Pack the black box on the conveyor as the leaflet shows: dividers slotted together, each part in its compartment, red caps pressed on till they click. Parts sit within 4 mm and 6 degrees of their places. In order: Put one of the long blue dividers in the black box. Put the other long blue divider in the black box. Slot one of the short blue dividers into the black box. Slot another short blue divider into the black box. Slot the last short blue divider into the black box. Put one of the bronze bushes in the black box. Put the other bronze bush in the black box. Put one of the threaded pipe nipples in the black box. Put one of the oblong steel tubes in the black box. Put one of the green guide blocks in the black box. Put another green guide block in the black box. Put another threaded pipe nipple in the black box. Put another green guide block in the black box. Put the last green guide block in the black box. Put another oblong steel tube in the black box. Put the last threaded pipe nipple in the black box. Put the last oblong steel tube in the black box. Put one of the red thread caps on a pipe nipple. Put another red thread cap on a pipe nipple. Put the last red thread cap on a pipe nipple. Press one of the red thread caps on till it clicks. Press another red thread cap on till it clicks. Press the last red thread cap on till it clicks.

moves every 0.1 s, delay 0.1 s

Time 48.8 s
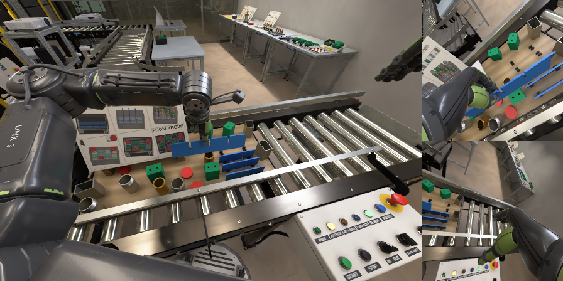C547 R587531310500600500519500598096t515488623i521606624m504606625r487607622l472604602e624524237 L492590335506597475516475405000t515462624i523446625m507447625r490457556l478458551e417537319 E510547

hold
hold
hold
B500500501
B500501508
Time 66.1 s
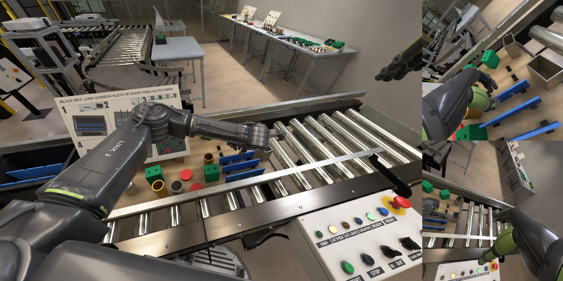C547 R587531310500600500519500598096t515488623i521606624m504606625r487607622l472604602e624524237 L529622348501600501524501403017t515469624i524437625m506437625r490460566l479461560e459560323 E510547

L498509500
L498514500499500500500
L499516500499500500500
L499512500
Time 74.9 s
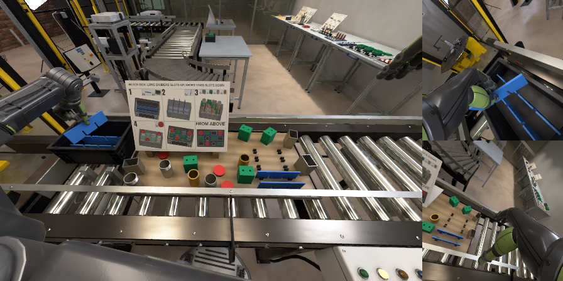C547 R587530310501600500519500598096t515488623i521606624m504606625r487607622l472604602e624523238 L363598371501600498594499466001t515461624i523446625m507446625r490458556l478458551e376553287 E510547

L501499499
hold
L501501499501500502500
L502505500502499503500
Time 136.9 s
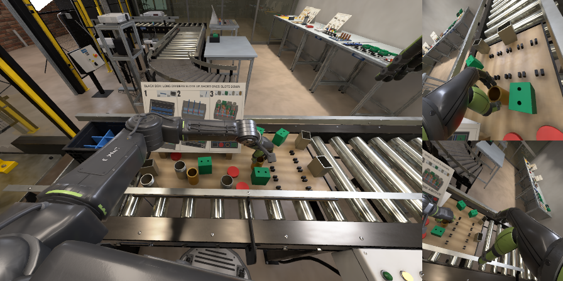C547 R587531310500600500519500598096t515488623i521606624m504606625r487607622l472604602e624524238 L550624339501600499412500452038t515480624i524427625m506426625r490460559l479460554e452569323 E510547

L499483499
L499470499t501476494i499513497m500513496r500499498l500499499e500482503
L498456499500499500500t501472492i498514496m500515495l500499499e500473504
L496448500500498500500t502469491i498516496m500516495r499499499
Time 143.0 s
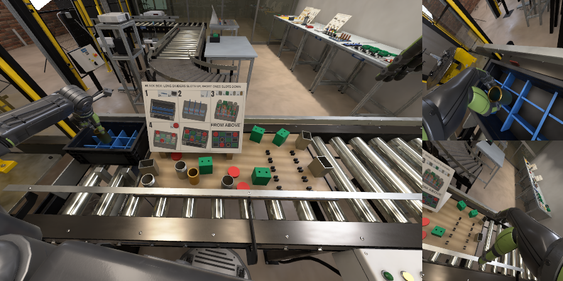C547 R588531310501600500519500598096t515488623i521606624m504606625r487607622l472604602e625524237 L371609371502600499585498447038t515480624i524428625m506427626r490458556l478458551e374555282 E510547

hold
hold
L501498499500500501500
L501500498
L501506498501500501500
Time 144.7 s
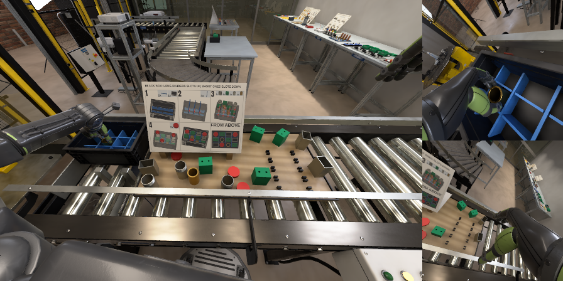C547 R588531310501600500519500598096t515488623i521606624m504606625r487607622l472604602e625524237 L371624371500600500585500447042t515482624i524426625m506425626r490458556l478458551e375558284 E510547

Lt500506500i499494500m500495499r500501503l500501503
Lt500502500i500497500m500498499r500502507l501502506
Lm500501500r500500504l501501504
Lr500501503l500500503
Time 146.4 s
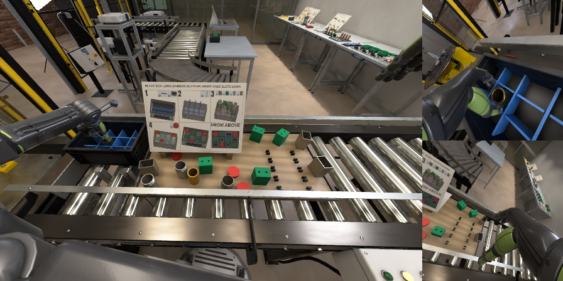C547 R587531310501600500519500598096t515488623i521606624m504606625r487607622l472604602e625524237 L371619371500600500585500447055t515488624i524418625m506419625r490460566l479461559e375557283 E510547

L522466491498505498500
L535474486497508496500
L544483483496510496500
L550489481495511495500
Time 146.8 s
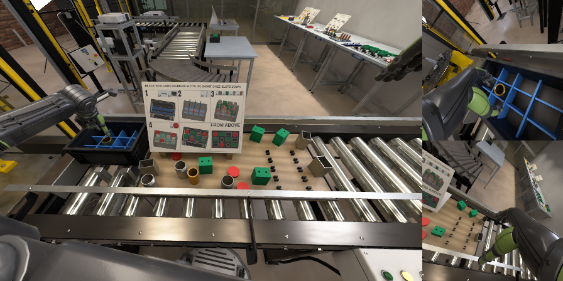C547 R588531310501600500519500598096t515488623i521606624m504606625r487607622l472604602e625524238 L382606367504600497579495439057t514489624i524417625m506418625r490460566l479461559e373554281 E510547

L553491480495512495500
L552491479495512495500
L553491479495512494500
Re500500500 L553492480495512494500e504495509
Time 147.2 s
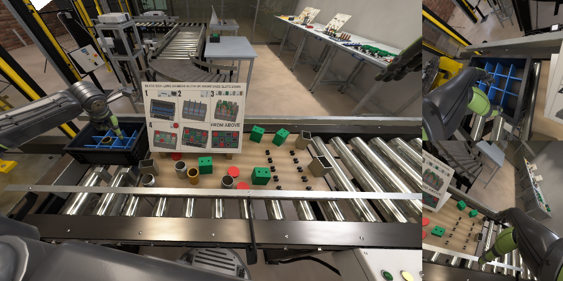C547 R588531310500600500519500598096t515488623i521606624m504606625r487607622l472604602e624524238 L403602358509599489567486427057t514489624i524417625m506418625r490460566l479461559e373554280 E510547

L553493480496513495500
L554495479497513496500
L552502477499512498500
L552507476502512500500
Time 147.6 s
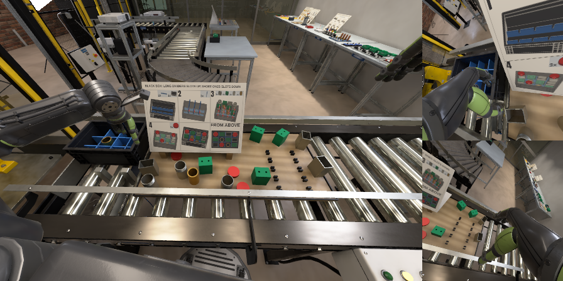C547 R587531310500600500519500598096t515488623i521606624m504606625r487607622l472604602e624524238 L426600349512598482551479417057t514489624i524417625m506418625r490460566l479461559e375552285 E510547

L552511475504512501500
L550513475505512501500e514502522
L551514475506512501500e521502527
L551513475506512502500
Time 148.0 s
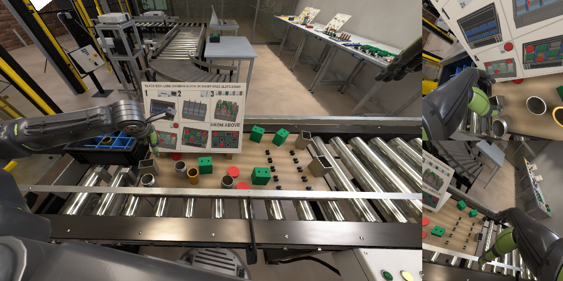C547 R587531310501600500519500598096t515488623i521606624m504606625r487607622l472604602e624524238 L447606338507599487536486408057t514489624i524417625m506418625r490460566l479461559e380554293 E510547

L550513475506512502500
L550514475506512502500
L547515476505511502500
L541515479505510501500e540512528
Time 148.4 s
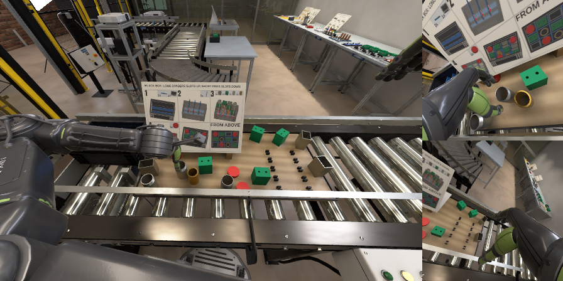C547 R587531310500600500519500598096t515488623i521606624m504606625r487607622l472604602e624524238 L469612328502600496520495402057t514489624i524417625m506418625r490460566l479461559e393557307 E510547

L528513485504507501500
L515510491502504500500
L505506495500502500500
hold
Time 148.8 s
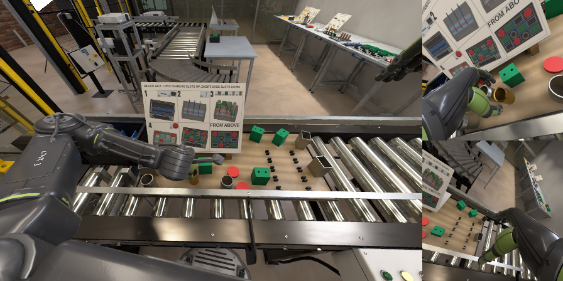C547 R587531310500600500519500598096t515488623i521606624m504606625r487607622l472604602e624524237 L479618323501600500511500401057t515489624i524417625m506418625r490460566l479461559e407562315 E510547

hold
hold
hold
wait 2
L498499500
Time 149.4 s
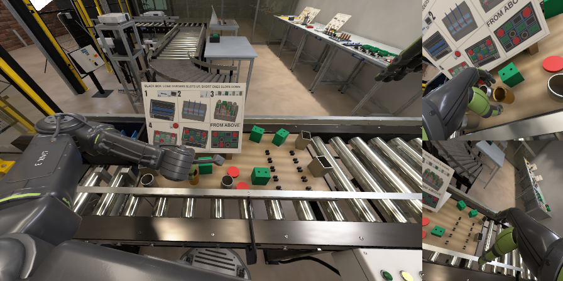C547 R587531310500600500519500598096t515488623i521606624m504606625r487607622l472604602e624524237 L479618323501600500511499401057t515489624i524417625m506418625r490460566l479461559e407563315 E510547

hold
hold
hold
L500504500
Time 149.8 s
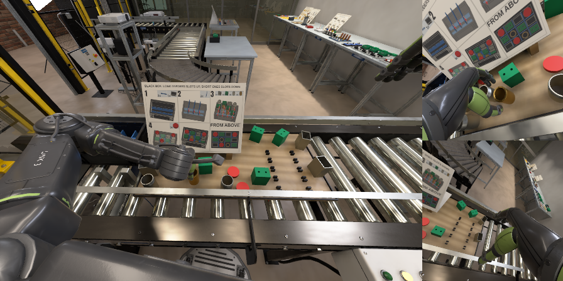C547 R587531310500600500519500598096t515488623i521606624m504606625r487607622l472604602e624524237 L479618323501600500511499401057t515489624i524417625m506418625r490460566l479461559e407563315 E510547

L501509501
L501514502
L500515502
L500512500
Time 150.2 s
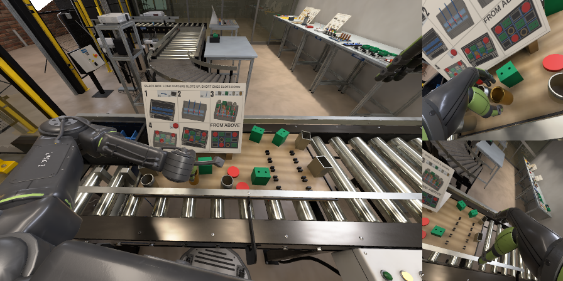C547 R587531310500600500519500598096t515488623i521606624m504606625r487607622l472604602e624524237 L479622324501600499511499401057t515489624i524417625m506418625r490460566l479461559e407565315 E510547

L500507499
L499502499500500500500
hold
Lt500495500i500505500m500505500
hold
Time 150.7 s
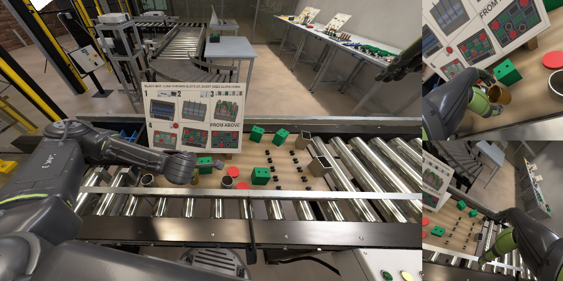C547 R587531310500600500519500598096t515488623i521606624m504606625r487607622l472604602e624524237 L479625324501600499511499401057t515489624i524417625m506418625r490460566l479461559e408567315 E510547

Lt500495500i500505500m500505500
Lt500496500i500505500m500505500
Lt500496500i500505500m500505500
Lt500496500i500505500m500505500
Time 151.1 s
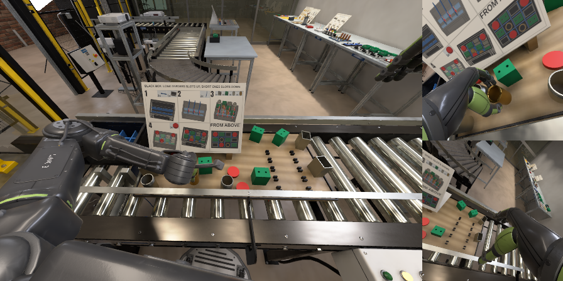C547 R587531310500600500519500598096t515488623i521606624m504606625r487607622l472604602e624524237 L479625324501600499511499401046t515484624i524423625m506423625r490460566l479461559e408567315 E510547

Lt500496500i500505500m500500499
Lt501495499i499502499m500503499
Lt502483497i499507499m500508498r500499498l500500498
Lt503472493i498513497m500514496r500500497
Lt503470491i498516496m499515495l501500497
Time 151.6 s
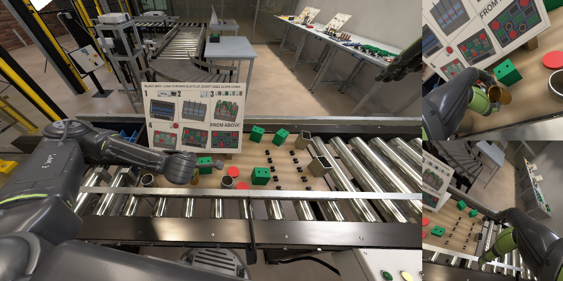C547 R587531310500600500519500598096t515488623i521606624m504606625r487607622l472604602e624524237 L479625324501600499511499401039t515480624i524426625m506426625r490460565l479461558e408567315 E510547

Lt503469491i498517496m499516495r500500497
Lm499516495r500500497l501499498
Ll500500498
Lr500500497l500500498
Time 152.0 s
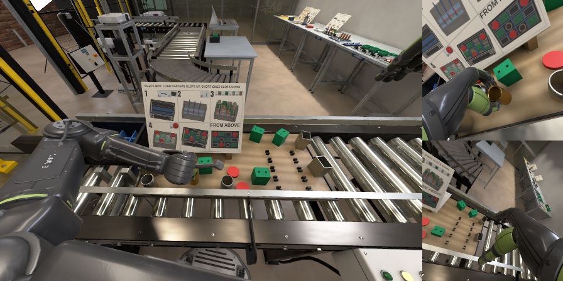C547 R587531310500600500519500598096t515488623i521606624m504606625r487607622l472604602e624524237 L479625324501600499511499401038t515480624i524427625m506427625r490460561l479460555e408567315 E510547

hold
L500497499r500499497l500499498
L500494500
L500484500
L499472500t502469490r500499498l500499498e500484502
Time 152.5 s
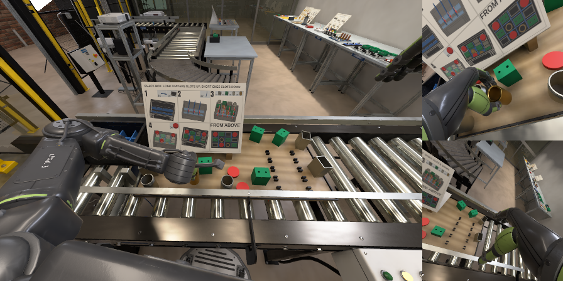C547 R587531310500600500519500598096t515488623i521606624m504606625r487607622l472604602e624524237 L480625324500600499511499401038t515480624i524427625m506427625r490459558l478460553e408567315 E510547

L499458500e498474503
L498450500e497470502
L492453503498503500500r500499499
L483461508497507500500
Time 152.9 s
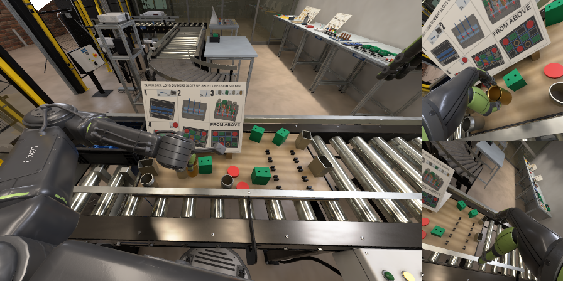C547 R587530310500600500519500598096t515488623i521606624m504606625r487607622l472604602e624523237 L479605324501600499510499400038t515480624i524427625m505427625r490459556l478459551e407556316 E510547

L473471515496512500500
L466481519495515500500
L461485521494517500500e455496459
L461485521495518500500e464497461
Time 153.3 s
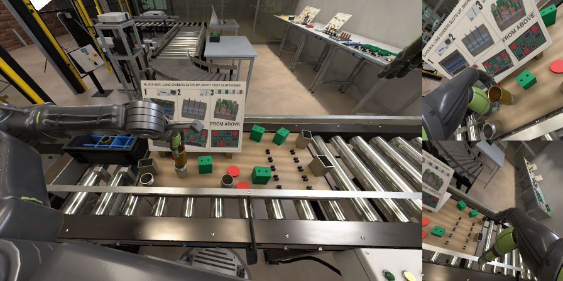C547 R587529310500600500519500598096t515488623i521606624m504606625r487607622l472604602e624523238 L468595331499600492492492401038t515480624i524427625m505427625r490458556l478459551e391550305 E510547

L462485521495518500500e473496466
L463487520495518501500
L463485521495518502500
L463486520495518502500
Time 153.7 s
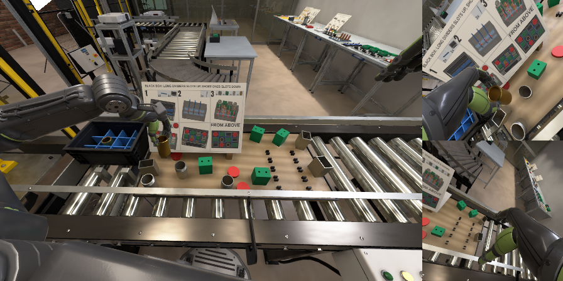C547 R588531310500600500519500598096t515488623i521606624m504606625r487607622l472604602e625524237 L454592339496599485469485406038t515480624i524427625m505427625r490458556l478459551e379550291 E510547

L462487519496517502500
L462488518497517502500
L461492514498518501500
L459497510500518499500
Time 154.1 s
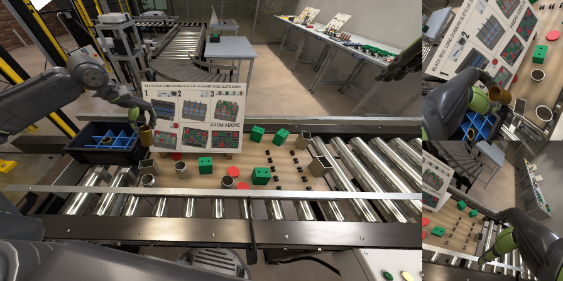C547 R587531310500600500519500598096t515488623i521606624m504606625r487607622l472604602e624524237 L435586348489597480444477420038t515480624i524427625m505427625r490458556l478459551e376550286 E510547

L458502506502518497500
L457505503503517496500t501469490r499499500
L456506501504517495500
L456506502504518495500
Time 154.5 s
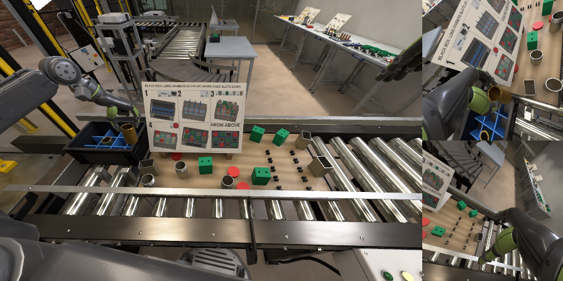C547 R587531310500600500519500598096t515488623i521606624m504606625r487607622l472604602e625524237 L417588352490598486424483437038t514480624i524427625m505427625r490458556l478459551e373552280 E510547

L456506502504518495500
L457506502504517495500
L458505502504517496500
L462505502503516496500
